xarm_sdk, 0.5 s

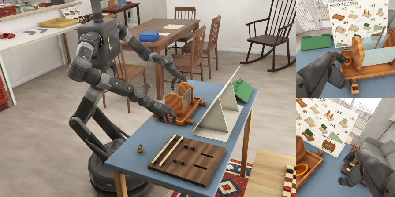R 487 -415 102, 20 25 -95, 97 -21 15, 55, tips 15 12 125, 24 81 125, 6 82 126, -10 40 66, -21 39 59. L 486 15 78, -5 -52 -85, -100 9 0, 55, tips 15 -12 125, 24 -81 126, 6 -82 125, -10 -40 66, -21 -39 60. Base. Camera 740 -1654 860, -24 86 -44, 97 23 -8
right.set_servo_cartesian([487.1, -414.6, 102.2, 171.0, -16.5, 80.3])
right.set_gripper_position(485)
right.move_thumb(15.1, 11.9, 124.6)
right.move_index(23.9, 81.4, 125.5)
right.move_middle(6.0, 81.8, 125.7)
right.move_ring(-10.1, 40.2, 66.0)
right.move_little(-21.4, 39.1, 59.5)
left.set_servo_cartesian([486.1, 15.2, 78.3, 180.0, -31.8, -95.1])
left.set_gripper_position(487)
left.move_thumb(15.1, -11.8, 124.7)
left.move_index(24.1, -81.5, 125.5)
left.move_middle(5.9, -82.1, 125.4)
left.move_ring(-10.1, -40.0, 66.0)
left.move_little(-21.2, -38.7, 60.0)
base.move(0.0, 0.0, 0.0)

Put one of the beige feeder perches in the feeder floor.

right.set_servo_cartesian([487.2, -414.7, 102.5, 171.0, -16.5, 80.2])
right.set_gripper_position(563)
right.move_thumb(15.1, -6.0, 124.8)
right.move_index(18.2, 100.5, 125.7)
right.move_middle(5.4, 50.6, 96.9)
right.move_ring(-10.2, 40.3, 65.7)
right.move_little(-21.1, 39.3, 59.5)
left.set_servo_cartesian([486.1, 15.2, 78.4, 179.9, -31.8, -95.1])
left.set_gripper_position(489)
left.move_thumb(15.1, -12.1, 124.7)
left.move_index(24.1, -81.6, 125.5)
left.move_middle(5.8, -82.2, 125.4)
left.move_ring(-10.2, -40.2, 65.4)
left.move_little(-20.9, -38.6, 60.0)
base.move(-0.1, 0.1, 0.0)
